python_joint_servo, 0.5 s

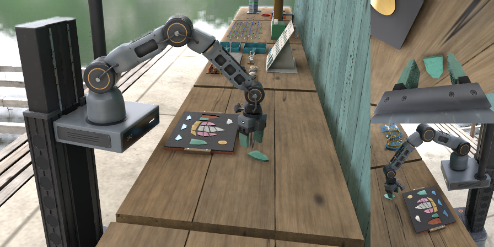R joints -18 54 81 0 45 -131, 568 166 870, -1 0 -100, 52 86 0, 58. Torso joints 554. Base. Camera 884 -1187 1506, -36 85 -38, 92 39 -2
arm.servo_j([-0.314, 0.942, 1.422, 0.007, 0.788, -2.291])
arm.gripper.move(0.058)
torso.move(0.554)
base.move(0.000, 0.000, 0.000)

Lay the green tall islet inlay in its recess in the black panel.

arm.servo_j([-0.254, 1.042, 1.268, 0.005, 0.838, -2.278])
